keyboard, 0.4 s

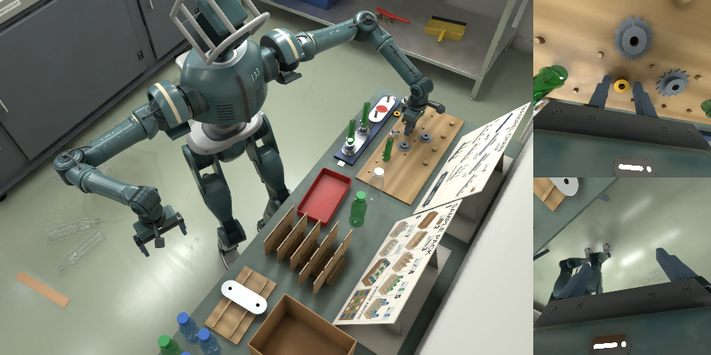R -363 1152 642, 0 100 0, -83 0 -55, 110. L 471 1327 1198, 0 100 0, -59 0 -81, 40. Base. Camera 1350, -5 80 60, 100 6 0

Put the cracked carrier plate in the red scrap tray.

L> a16 r38 w18 e16 z34
